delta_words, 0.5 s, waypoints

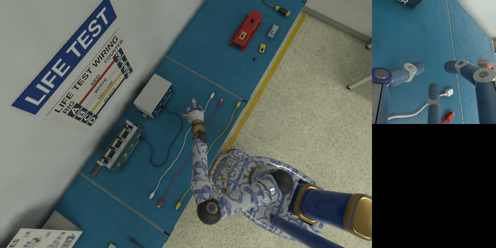R 43 1066 370, -10 51 85, 83 -43 36, 35, tips 0 -25 146, 22 13 147, -22 13 147. Base. Camera 1139, 0 97 23, 100 0 0

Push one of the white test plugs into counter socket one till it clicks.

R right 84 down 11 away 24 tipnear 1 cw 33 close 1t500500500i500500500 B500500500
